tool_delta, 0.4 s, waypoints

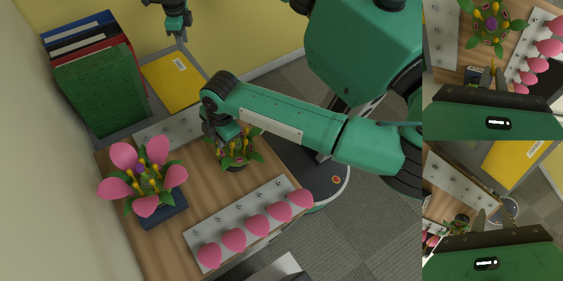R -100 630 739, 9 100 0, 16 -2 99, 34. L 16 658 373, 0 100 -1, 60 -1 -80, 13. Base. Camera 1716, -1 87 50, 100 1 0

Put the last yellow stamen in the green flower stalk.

R500500500500500500500 L559458530500500533487 B500500500
